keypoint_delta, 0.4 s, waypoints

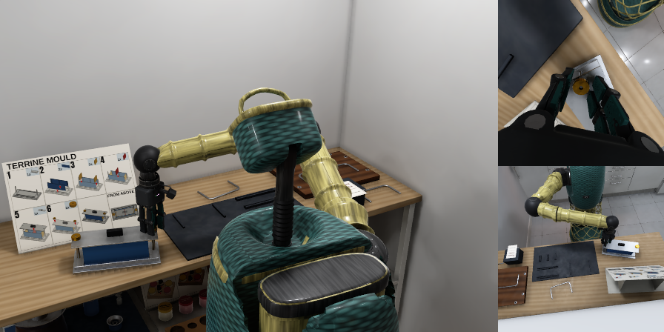R -295 960 1572, 0 100 0, -52 0 -86, 36. Base. Camera 1073, 1 43 90, 100 -1 0

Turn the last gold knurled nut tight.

R500500501482501507517501493 B500500500
